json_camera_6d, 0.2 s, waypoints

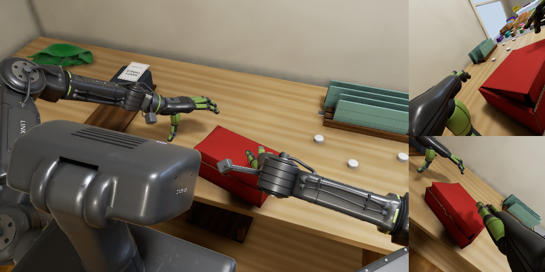R 135 121 841, -4 65 76, 22 -74 64, 13, tips 56 104 74, 26 144 96, 4 120 123, -14 118 117, -34 109 99. L -30 -25 1053, 39 66 65, -85 53 -3, 96, tips 15 36 106, 21 -130 107, 4 -131 108, -13 -131 104, -31 -125 83. Base. Camera 1618, -2 -71 -71
{"right": {"position": [0.135, 0.121, 0.841], "rotation": [-0.975, -0.194, 0.109, 0.219, -0.736, 0.640], "gripper": 0.013, "thumb": [0.056, 0.104, 0.074], "index": [0.026, 0.144, 0.096], "middle": [0.004, 0.120, 0.123], "ring": [-0.014, 0.118, 0.117], "little": [-0.034, 0.109, 0.099]}, "left": {"position": [-0.030, -0.025, 1.053], "rotation": [0.357, 0.539, -0.763, -0.850, 0.527, -0.026], "gripper": 0.096, "thumb": [0.015, 0.036, 0.106], "index": [0.021, -0.130, 0.107], "middle": [0.004, -0.131, 0.108], "ring": [-0.013, -0.131, 0.104], "little": [-0.031, -0.125, 0.083]}, "base": [0.000, 0.000, 0.000]}

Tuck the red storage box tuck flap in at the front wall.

{"right": {"position": [0.129, 0.121, 0.838], "rotation": [-0.975, -0.190, 0.112, 0.217, -0.739, 0.638], "gripper": 0.012, "thumb": [0.056, 0.103, 0.074], "index": [0.026, 0.144, 0.096], "middle": [0.005, 0.120, 0.123], "ring": [-0.014, 0.119, 0.117], "little": [-0.034, 0.109, 0.099]}, "left": {"position": [-0.036, -0.025, 1.052], "rotation": [0.357, 0.538, -0.764, -0.847, 0.531, -0.022], "gripper": 0.096, "thumb": [0.015, 0.036, 0.107], "index": [0.021, -0.130, 0.106], "middle": [0.004, -0.131, 0.108], "ring": [-0.013, -0.131, 0.104], "little": [-0.031, -0.125, 0.084]}, "base": [-0.015, 0.036, -0.084]}
